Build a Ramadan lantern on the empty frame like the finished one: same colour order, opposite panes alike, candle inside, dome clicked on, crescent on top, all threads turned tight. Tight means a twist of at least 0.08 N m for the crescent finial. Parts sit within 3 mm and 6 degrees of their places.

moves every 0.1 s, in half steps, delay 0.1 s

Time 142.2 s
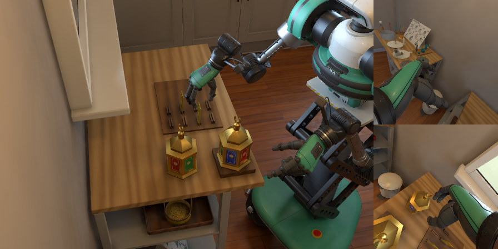C544 R511749531500600498409499459040t515519624i524574625m506574626r490540566l479539559e562761594 L557730444421558520527503596056t515502624i515405625m506457574r490460566l478461560e651772474

R491504495t500503500i500495500m500494500 L460530545500514500500t500488500i500513500e507504506
R489508494t500503500 L447538556502518499500t500487500i500513500e499508518
R484514492t500502499i500499500m500498499 L440546564503522501500t500487500i500513500
R480516489500498500500t501511498i499494499m500495498r500500498l500501498 L437548567501522502500t500489500i500512500e499502507
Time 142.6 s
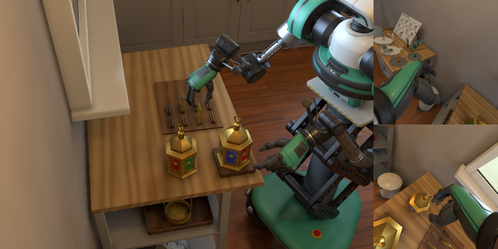C544 R509750530500600498409499459030t515523624i524569625m506569626r490540566l479539559e562761593 L548736454424558529537502593036t515489624i515420625m506457574r490460566l478461560e651772475

R479516487t500501500i500499500m500499500r500500501l500501500 L436550570500522500500t500490500i500505500e501498493
R479516487500498500500t501506499i500497499m500496499r500500499l500500499 L438552569502522499500t500497500i500504500e493498499
R479516487500498500500t500496501i500503501m500502501r500500501l500500501 L437554567503524501500t501493498i501510498m500500499r500500499l501500499e485500511
R480516489 L435554568501524502500t500501500i500501500m500499500r500500501l501500500e483498505
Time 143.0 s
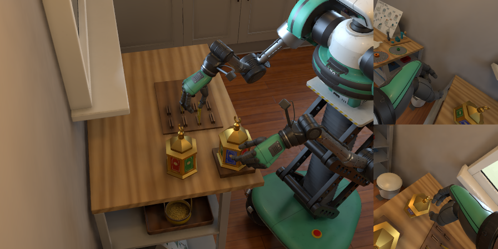C544 R504754526501600498409500458021t516529623i524566625m506565624r490540565l479539559e561760592 L534749471431558543553501585019t515478624i516431625m506457574r490460566l478461560e649773477

R478516489500498500500l500500501 L435556568500522500500t500495499i500505499m500499500r500499500e482490492
R478516488 L437558567502520499500t501483496i502515496m500500498r500499498l500500498e478490494
R479516487 L439558566503520501500t500498500i500501500m500501500r500500499l500501500e473488492
R479518487 L439560566501522502500t499505502i498492502r500501501l500500501e469484489
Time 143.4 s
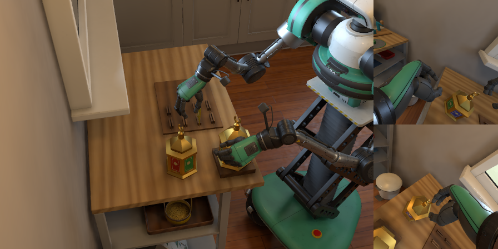C544 R500757524501600498410500457027t515526624i523568626m506568625r490540566l479539560e561760591 L521761485438558554566501575003t516467622i517442623m506456573r490459565l479461558e645771475

R478516488498498501500 L438560565500522500500i498488503m500500502l500500501e463478485
R478516488 L438560565502522499500r500500501e457474485
R480516489500498500500 L442560563502520499500e452470483
R483514490 L447560556500518500500e453472496
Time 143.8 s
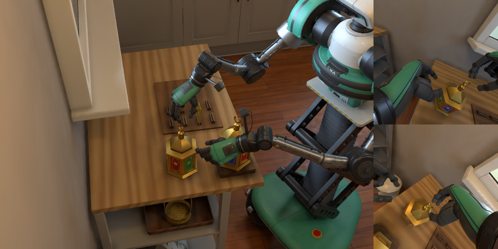C544 R496761522501600498410500456027t515526624i523568626m506568625r490540566l479539560e560759590 L510773498447557562576500565018t515476625i515430626m506457574r490460566l478461560e638767473

R488510492 L456554544500514500500e458480509
R491506495 L467544535500510500500e466486516
R495504498 L478532524500508500500
L486520514
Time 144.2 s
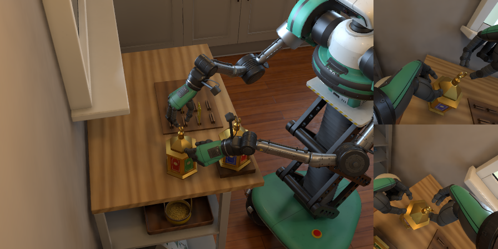C544 R493763520501600498410500456027t515526624i523568626m506568625r490540566l479539560e560758589 L502784507453558567582500558018t515477625i515430626m506456574r490460566l478461560e629762474

L494512507
hold
hold
hold
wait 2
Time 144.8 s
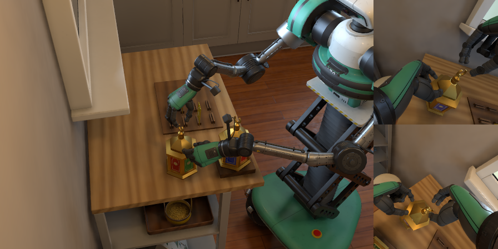C544 R493763520501600498410500456027t515526624i523568626m506568625r490540566l479539560e560758589 L501786508454558567582500557018t515477625i515430626m506456574r490460566l478461560e628762476

R499504498500496500500 L499506503
R499510498500492500500 L499514503
R499516498499490503500 L498524505500502500500
R498520496499492503500 L497526508
R498524496498494501500 L499528507
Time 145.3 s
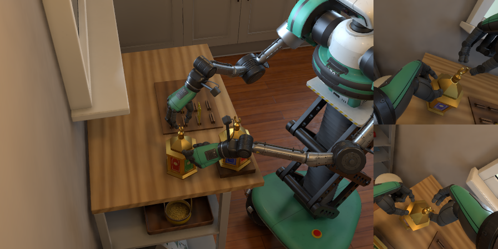C544 R493765520500600498413499451027t515526624i523568626m506568625r490540566l479539560e560759590 L501790509455558568583500556018t515477625i515430626m506456574r490460566l478461560e627762477

R501524497t500503500i500496500m500497500 L499526503
R503522501t500504499i500497499m500498499 L500522500
R501518502t501515497i499492498m500493498r500500498l500500498 L500514500
R500514500t500501500i500499500m500499500r499500500l501500500 L501512502
